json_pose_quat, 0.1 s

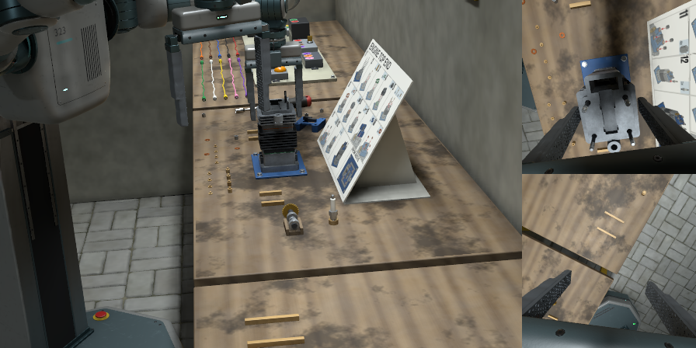R 732 -405 347, 0 1 -100, -64 -77 0, 128. L 521 217 138, 0 0 -100, 86 51 0, 98. Base. Camera 1372 -1529 734, -43 83 -36, 90 44 -6
{"right": {"position": [0.732, -0.405, 0.347], "rotation": [0.002, -0.940, 0.343, 0.002], "gripper": 0.128}, "left": {"position": [0.521, 0.217, 0.138], "rotation": [0.001, -0.497, -0.868, -0.002], "gripper": 0.098}, "base": [0.000, 0.000, 0.000]}

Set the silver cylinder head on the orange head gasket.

{"right": {"position": [0.732, -0.405, 0.348]}, "left": {"position": [0.521, 0.217, 0.146]}}
